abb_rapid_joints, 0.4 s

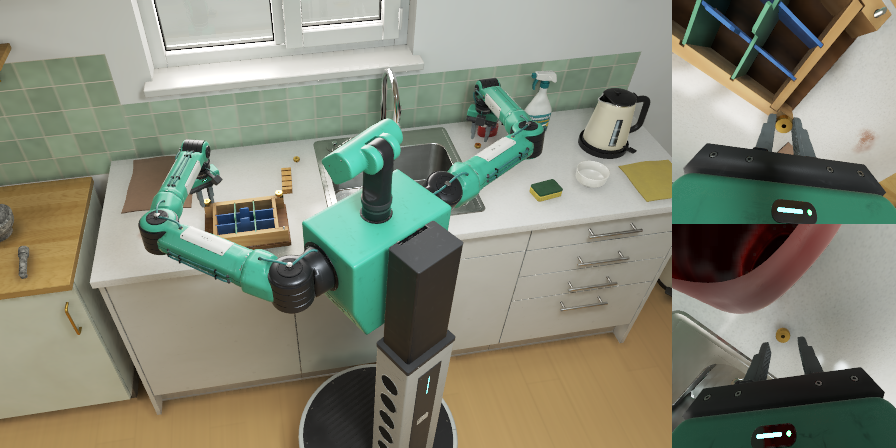R joints 114 91 -121 63 -88 84 -144, 397 -845 53, -1 0 -100, -90 -43 1, 40. L joints 90 26 -93 72 91 -87 -136, 714 157 84, 0 0 -100, 3 100 0, 23. Torso joints 660. Base. Camera -728 727 1408, 57 -44 -70, -63 -78 -2
T_ROB_R: MoveAbsJ [114.5,91.2,-121.4,62.8,-87.7,84.0,-143.9], vmax, fine, tool0;
T_ROB_R: g_MoveTo 40.3;
T_ROB_L: MoveAbsJ [90.2,26.4,-92.7,72.1,90.7,-87.2,-136.2], vmax, fine, tool0;
T_ROB_L: g_MoveTo 23.4;
Set_torso [659.8];
Set_base [0.0,0.0,0.0];

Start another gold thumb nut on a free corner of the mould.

T_ROB_R: MoveAbsJ [109.5,89.5,-124.3,60.9,-82.9,77.4,-145.2], vmax, fine, tool0;
T_ROB_L: MoveAbsJ [90.1,26.2,-92.8,72.1,90.7,-87.1,-136.3], vmax, fine, tool0;
T_ROB_L: g_MoveTo 0.0;
